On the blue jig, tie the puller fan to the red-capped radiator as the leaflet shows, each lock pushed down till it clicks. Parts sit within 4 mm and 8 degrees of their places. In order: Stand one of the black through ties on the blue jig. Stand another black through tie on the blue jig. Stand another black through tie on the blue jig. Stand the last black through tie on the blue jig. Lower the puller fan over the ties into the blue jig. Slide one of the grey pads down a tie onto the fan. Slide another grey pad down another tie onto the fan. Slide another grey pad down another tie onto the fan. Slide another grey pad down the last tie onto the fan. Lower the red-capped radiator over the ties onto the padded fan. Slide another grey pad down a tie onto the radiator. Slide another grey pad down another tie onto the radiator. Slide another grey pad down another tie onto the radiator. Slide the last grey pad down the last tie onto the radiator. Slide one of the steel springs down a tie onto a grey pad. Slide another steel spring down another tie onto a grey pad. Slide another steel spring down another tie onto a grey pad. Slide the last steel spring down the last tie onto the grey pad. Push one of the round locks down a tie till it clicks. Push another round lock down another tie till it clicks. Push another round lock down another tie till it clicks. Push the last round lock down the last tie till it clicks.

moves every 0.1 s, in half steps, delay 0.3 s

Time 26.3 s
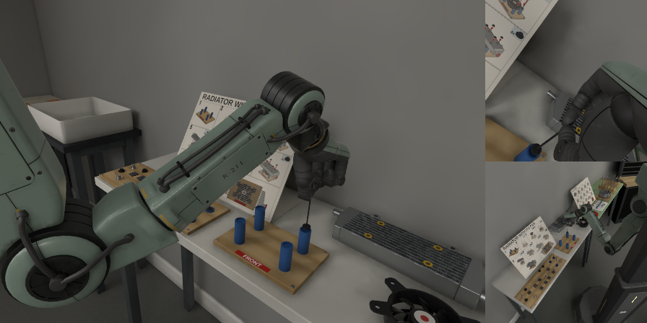C522 R542576391508599509565488575000t522547629i525565631m508552583r487549573e452562326

hold
hold
R500502500
hold
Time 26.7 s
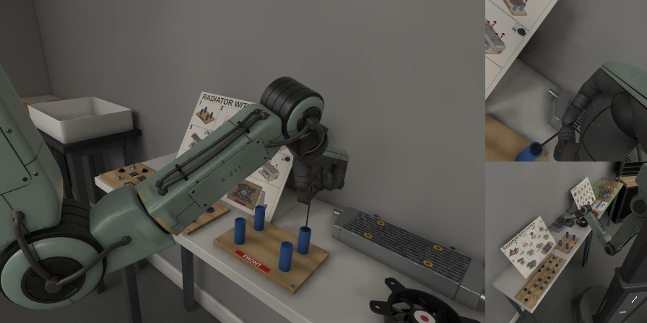C522 R542578390508599509565488575000t522547629i525565631m508552583r487549573e451562326

R500502500
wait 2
Rt501502499i500498499
Rt500501500i500499500
Rt500499500i500501500
hold
Rt500499500i500501500
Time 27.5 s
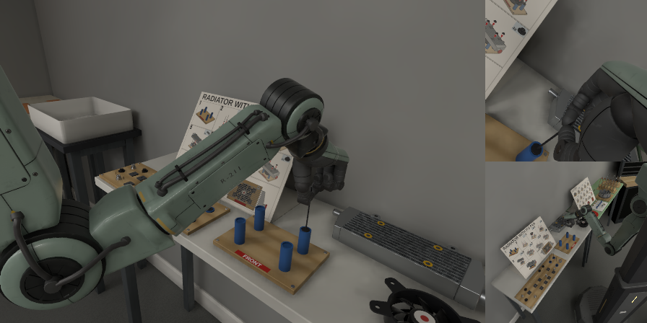C522 R542578390508599509565488575000t522546629i525566631m508552583r487549573e451562326

Rt500499500i500501500
Rt500496500i499503500
Rt500494500i499506500m500500502r500500502
Rt500496500m500500503r500499504
Rm500499504r500499505
Rm500500503
Rm500500503r500500502
R500496500
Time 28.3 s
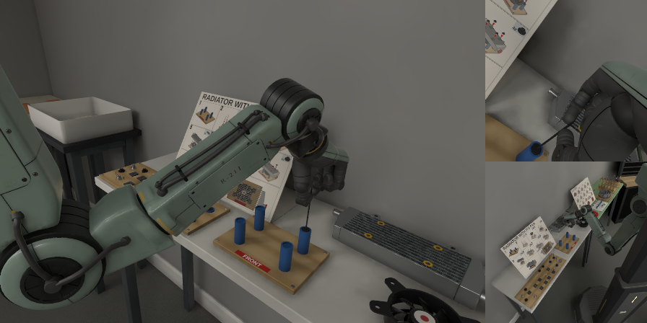C522 R542578390508599509565488575002t522540629i524571631m508552585r487549575e451562326

R500476500r500500501
R494460503m500501501
R471470519i500500499
R444490540m500500501
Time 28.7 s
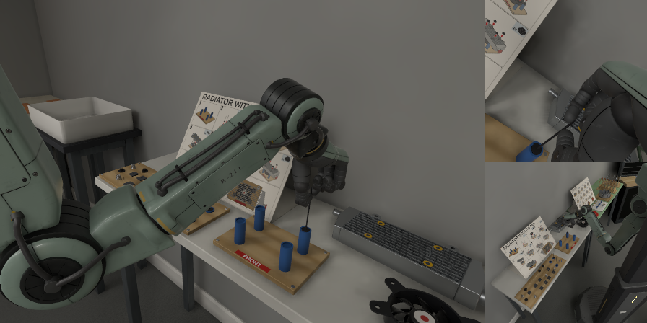C522 R542578390508599509565488575003t522540629i524572631m508552588r487548579e451562326

R426506554
R421516557
R421520557
R421520557
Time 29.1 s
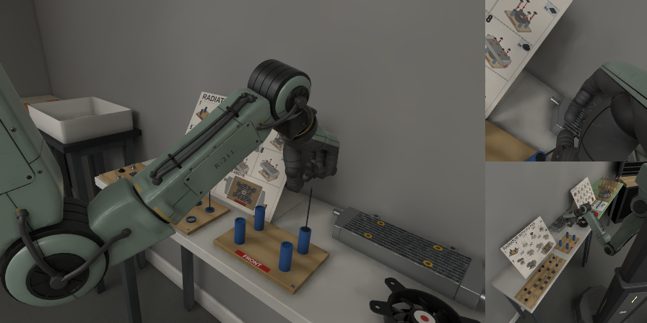C522 R535572395508599509565488575003t522540629i524572630m508553589r487548580e450562327

R421520557
R419520557
R419520557
R421518557
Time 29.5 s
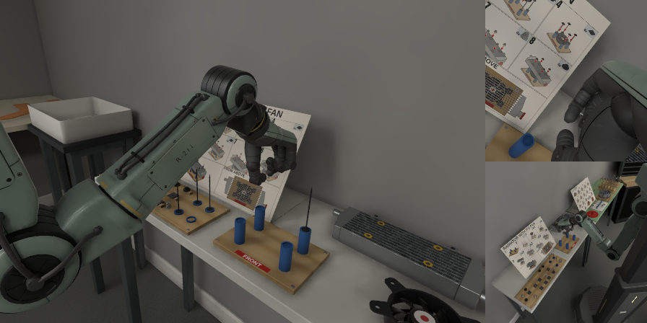C522 R517576408508599509565488575003t522540629i524572630m508552590r487548580e441563325

R424520554
R430518551
R444514540
R462508527
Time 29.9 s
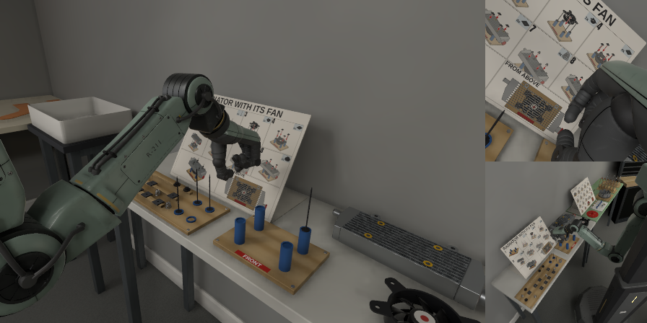C522 R499580421508599509565488575003t522540629i524572630m508552590r487548580e437564324

R482504511
hold
R502500500
hold
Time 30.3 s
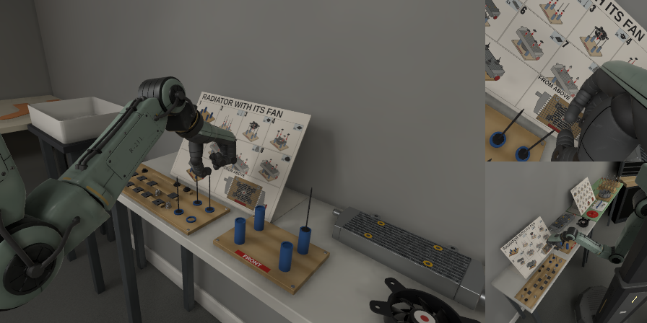C522 R487584430508599509565488575003t522540629i524572630m508552590r487548580e435564326

R500500500
hold
R500502500
R500512500
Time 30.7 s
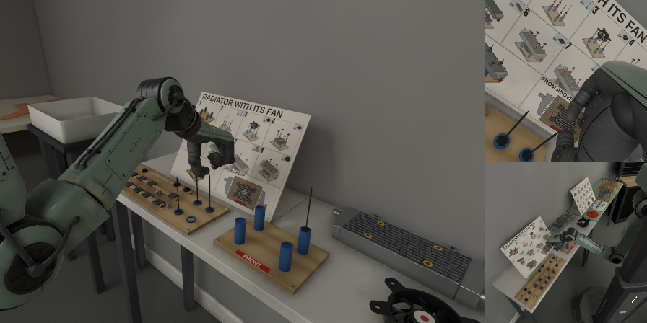C522 R486584430508599509565488575003t522540629i524572630m508552590r487548580e435564326

R498524498
R498530498
R500530500
R500524500
R500516500
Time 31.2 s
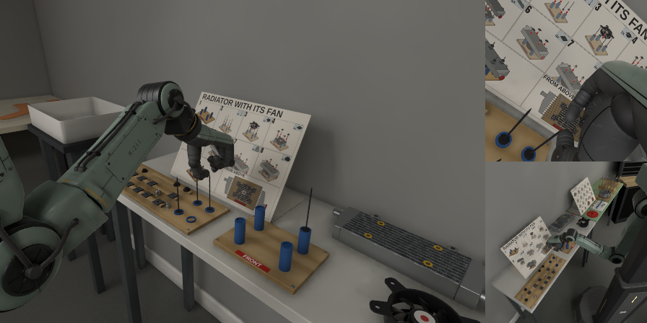C522 R486586430508599509565488575003t522540629i524572630m508552590r487548580e435564325

R500508500
hold
hold
hold
